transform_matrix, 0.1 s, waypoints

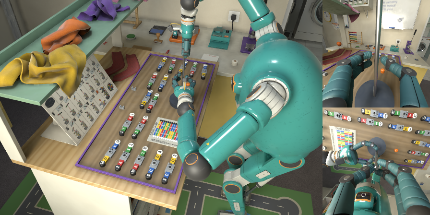R 410 -22 292, 0 0 -100, 21 -98 0, 0, tips 0 -10 144, 12 11 147, -12 3 144. L 415 -18 163, 30 -96 0, -96 -30 -1, 18, tips 0 18 145, 12 -17 147, -12 -17 146. Base. Camera 185 1049 930, 23 -72 -66, -95 -30 0
right matrix: 0.977 0.211 0.001 0.410 0.211 -0.977 0.003 -0.022 0.002 -0.003 -1.000 0.292; gripper: 0.000; thumb: 0.000 -0.010 0.144; index: 0.012 0.011 0.147; middle: -0.012 0.003 0.144
left matrix: -0.008 -0.955 0.296 0.415 -0.004 -0.295 -0.955 -0.018 1.000 -0.009 -0.001 0.163; gripper: 0.018; thumb: 0.000 0.018 0.145; index: 0.012 -0.017 0.147; middle: -0.012 -0.017 0.146
base: 0.000 0.000 0.000

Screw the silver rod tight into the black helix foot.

right matrix: 0.976 0.216 0.000 0.411 0.216 -0.976 0.004 -0.023 0.001 -0.004 -1.000 0.291; gripper: 0.008; thumb: 0.000 -0.014 0.144; index: 0.012 0.013 0.147; middle: -0.012 0.007 0.144
left matrix: -0.008 -0.956 0.293 0.414 -0.005 -0.293 -0.956 -0.018 1.000 -0.009 -0.002 0.163; gripper: 0.019; thumb: 0.000 0.019 0.145; index: 0.012 -0.017 0.146
base: 0.000 0.000 0.001
